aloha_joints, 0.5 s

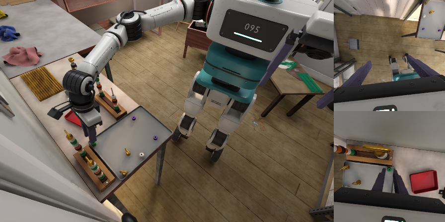R joints 82 34 -88 46 -98 75 28, 654 -365 74, 17 -4 -99, -26 -97 0, 27. L joints 131 38 -94 100 126 -104 66, 380 159 393, 0 0 -100, 0 -100 0, 128. Torso joints 395. Base. Camera 802 9 667, -56 -25 -79, -49 87 8
[2.285, 0.656, -1.648, 1.741, 2.197, -1.820, 1.145, 1.00, 1.431, 0.594, -1.530, 0.806, -1.706, 1.311, 0.486, 0.21, 0.395, 0.000, 0.000, 0.000]

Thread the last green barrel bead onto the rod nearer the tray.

[2.284, 0.656, -1.648, 1.741, 2.198, -1.820, 1.145, 1.00, 1.411, 0.750, -1.564, 1.134, -1.835, 1.183, 0.700, 0.21, 0.395, 0.000, 0.000, 0.000]
